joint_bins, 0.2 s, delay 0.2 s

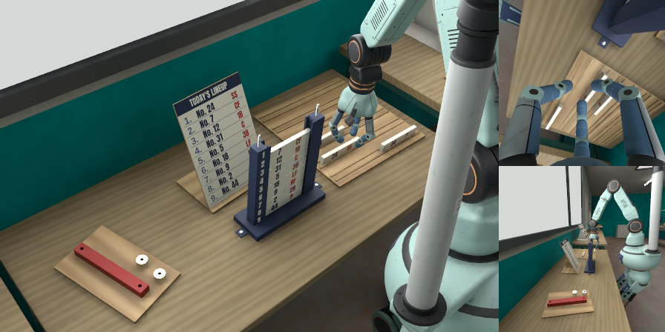R joints 13 19 130 5 25 -18, 339 -83 137, -1 1 -100, 100 0 -1, 34, tips 0 -25 147, 21 13 147, -22 12 147. Torso joints 282. Base. Camera -317 796 1036, 55 -47 -69, -62 -78 3

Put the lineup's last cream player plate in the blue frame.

131 149 110 126 124 128 60 128 128 128 128 128 128 128 128 128 128 128 128 128
